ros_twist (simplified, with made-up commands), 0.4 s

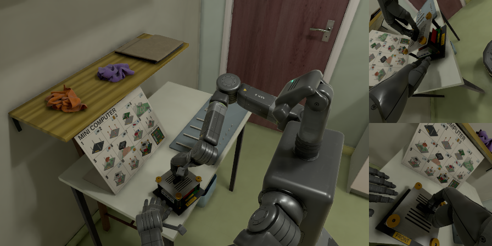R 420 12 100, 0 0 -100, 97 -23 0, 7, tips 15 35 124, 23 58 125, 5 57 124, -9 40 58, -21 39 53. L 415 211 25, 17 7 -98, -35 94 1, 30, tips 55 -104 74, 26 -143 97, 4 -153 102, -18 -145 97, -40 -123 85. Base. Camera 43 653 990, 37 -67 -64, -87 -49 0

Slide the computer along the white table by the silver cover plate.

right_twist: {linear: {x: 0.035, y: -0.001, z: -0.001}, angular: {x: 0.00, y: 0.01, z: 0.17}}
right_gripper: {position: 0.000}
right_thumb: {thumb_x: 0.000, thumb_y: 0.000, thumb_z: 0.000}
right_index: {index_x: 0.000, index_y: 0.000, index_z: 0.000}
right_middle: {middle_x: 0.000, middle_y: 0.000, middle_z: 0.000}
right_ring: {ring_x: -0.002, ring_y: 0.003, ring_z: -0.003}
right_little: {little_x: -0.001, little_y: 0.003, little_z: -0.002}
left_twist: {linear: {x: 0.001, y: 0.000, z: -0.001}, angular: {x: 0.00, y: 0.00, z: 0.00}}
left_gripper: {position: 0.029}
left_thumb: {thumb_x: 0.000, thumb_y: 0.000, thumb_z: 0.000}
left_index: {index_x: 0.000, index_y: 0.000, index_z: 0.000}
left_middle: {middle_x: 0.000, middle_y: 0.000, middle_z: 0.000}
left_ring: {ring_x: 0.000, ring_y: 0.000, ring_z: 0.000}
left_little: {little_x: 0.000, little_y: 0.000, little_z: 0.000}
cmd_vel: {linear: {x: 0.000, y: 0.000}, angular: {z: 0.000}}
